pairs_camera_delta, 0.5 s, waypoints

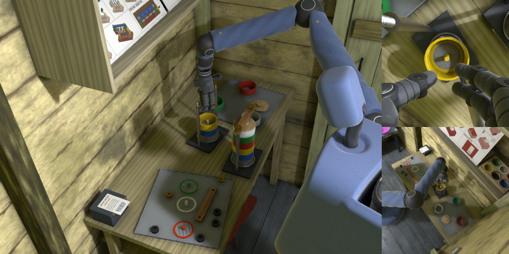R 69 -104 1995, 4 76 65, 31 61 -73, 23, tips 0 -24 177, 15 22 178, -15 21 178. Base. Camera 1432, -5 -76 -65

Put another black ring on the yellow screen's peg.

position x=-6 y=-64 z=-94 rotation rx=-0.1 ry=+0.6 rz=+0.1 grip=+12 thumb thumb_x=+0 thumb_y=-5 thumb_z=+0 index index_x=+0 index_y=+6 index_z=+0 middle middle_x=+0 middle_y=+7 middle_z=+0 | base forward=+0 left=+1 turn_left=+0.0
